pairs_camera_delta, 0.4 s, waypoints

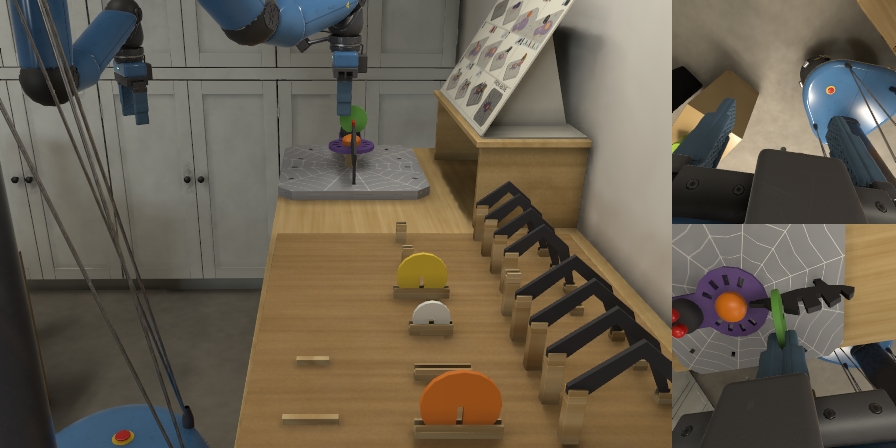R 17 -244 1376, -2 92 38, 3 38 -92, 5. L -466 -254 1507, -1 92 39, 54 33 -77, 94. Base. Camera 470, 1 -92 -38

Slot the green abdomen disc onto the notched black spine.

R: position x=+0 y=+10 z=+4 grip=-5 | L: position x=+0 y=+0 z=+0 | base forward=+0 left=+0 turn_left=+0.0
